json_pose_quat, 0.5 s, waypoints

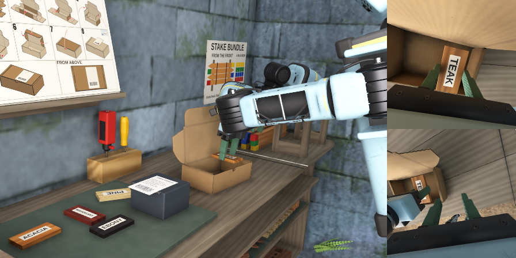R 507 -158 169, 21 14 -97, -8 -98 -16, 45. L 547 -34 87, 17 -2 -99, -8 -100 1, 49. Base. Camera -93 1075 466, 56 -79 -23, -81 -59 6
{"right": {"position": [0.507, -0.158, 0.169], "rotation": [0.075, -0.991, 0.047, -0.104], "gripper": 0.045}, "left": {"position": [0.547, -0.034, 0.087], "rotation": [0.008, 0.995, -0.040, 0.086], "gripper": 0.049}, "base": [0.000, 0.000, 0.000]}

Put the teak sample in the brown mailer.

{"right": {"position": [0.507, -0.157, 0.170]}, "left": {"position": [0.560, -0.033, 0.024], "rotation": [0.011, 0.995, -0.040, 0.088], "gripper": 0.038}}
